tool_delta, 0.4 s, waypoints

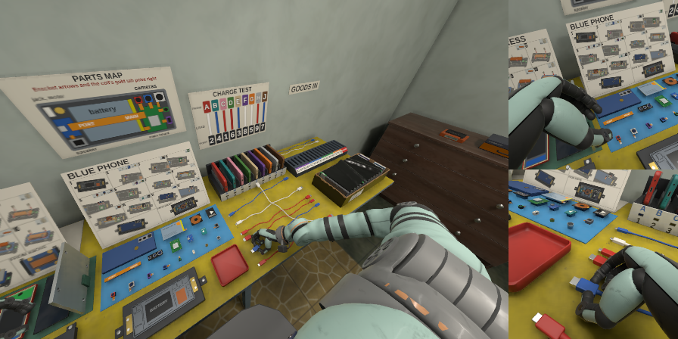R 28 659 298, -44 82 -37, -63 1 77, 5, tips 15 26 90, 15 50 91, 5 37 59. L -431 441 60, 47 82 33, 57 0 -82, 23, tips 13 -21 105, 18 -57 106, 4 -57 105. Base. Head -33 38. Camera 1457, 2 65 76, 100 -3 0

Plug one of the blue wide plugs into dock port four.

R507501483500500500495t500508496i501491496m500500496 L500500500t500500500i500500500m500500500 B500500500 E500500
